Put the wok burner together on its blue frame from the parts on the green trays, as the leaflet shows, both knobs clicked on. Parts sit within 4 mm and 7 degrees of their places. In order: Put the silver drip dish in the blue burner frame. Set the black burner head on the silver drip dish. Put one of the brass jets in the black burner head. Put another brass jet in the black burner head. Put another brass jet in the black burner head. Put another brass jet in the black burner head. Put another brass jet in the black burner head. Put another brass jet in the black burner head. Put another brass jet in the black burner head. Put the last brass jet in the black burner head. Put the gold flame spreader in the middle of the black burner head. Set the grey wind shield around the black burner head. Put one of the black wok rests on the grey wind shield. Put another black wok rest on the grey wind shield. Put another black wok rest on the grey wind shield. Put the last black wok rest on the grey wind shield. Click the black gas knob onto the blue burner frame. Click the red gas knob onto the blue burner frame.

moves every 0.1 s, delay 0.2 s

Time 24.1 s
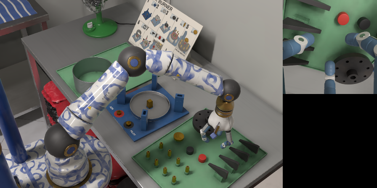C543 R570754463500600501445499584052t500466646i529517647m471517646e493669470

hold
hold
R500501509
R501502519
R501504532
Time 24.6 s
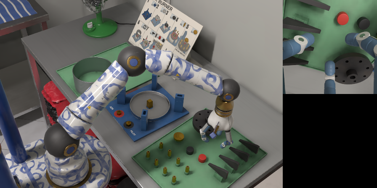C543 R570754463500600500446500584052t500466646i529517647m471517646e493669471

R502506542
R502507550
R502508553
R502507550e502522518
R502506545
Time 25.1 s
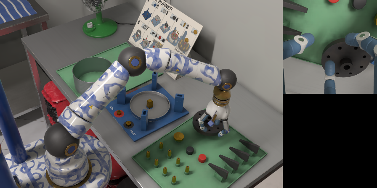C543 R571757484500600500445500584052t500466646i529517647m471517646e493676478

R502505533
R501503522
R500501510
hold
R500500500500500500500
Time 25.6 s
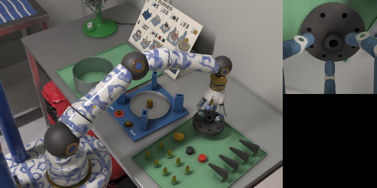C543 R572760502500600500446500584052t500466646i529517647m471517646e494684482

hold
hold
R500505501
R499512503
R499519504
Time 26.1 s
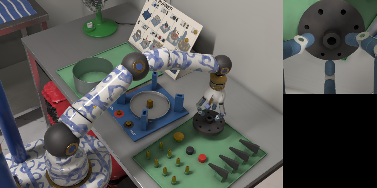C543 R572760502500600500445500584052t500466646i529517647m471517646e495684483

R499522503t500502500i498498500m502499500
R500519500t500504500i496497500m504498500
R500514499t500504500
R500507500t500504500i495498500m503498500
R500502501t500504500i495498500m503498500
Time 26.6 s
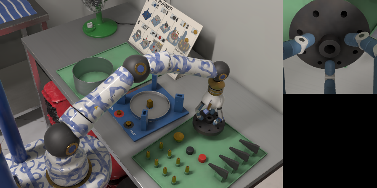C543 R572770504500600500445500584047t500468646i527515647m473516646e496688484

R500500500t500504500i495498500m503498500
Rt500504500i496497500m503498500
Rt500504500i496497500m503498500
Rt500504500i496497500m503498500
Rt500504500i496498500m503498500
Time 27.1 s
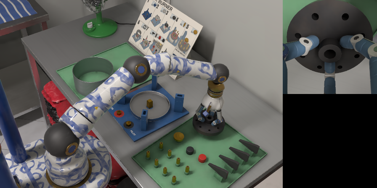C543 R572771504500600500445500584036t500474646i522513647m477513646e496689484

Rt500504500i495497500m504498500
R500499500t500499500i499499499m500501500
R500495500t500509496i487492493m512493494
R501489500t500519491i475486485m524486486
R501481500t500520490i474486484m525486485
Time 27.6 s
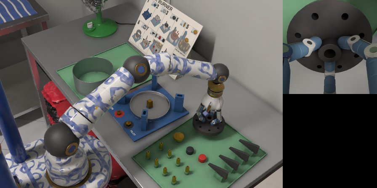C543 R572771504500600500445500584030t500477647i519511647m479512647e496688484

R499473501t500519490i474487484m525485484
R493466503t500521489i473487482m529483481
R486460507t500523487i470486479m532482477e485481504
R476464512500501500500
R467469518500502500500
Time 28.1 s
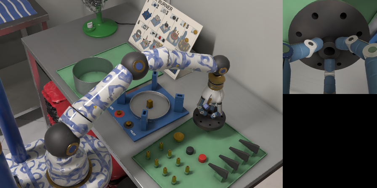C543 R570760505500600500446500584025t500480646i517508646m480511646e494684483

R460472521500502500500m532481477
R458471522500502500500
R457472522
R456474523500502501500
R454482523499502501500i470487479e465484506
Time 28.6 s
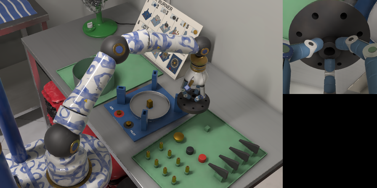C543 R552746515501600500448500586025t500480645i516508646m480511646e478670488

R453490524499502500500e465488507
R454501524500502500500e467492507
R456510523500502501500e471495507
R460517521500502501500e476499507
R464520519500502500500
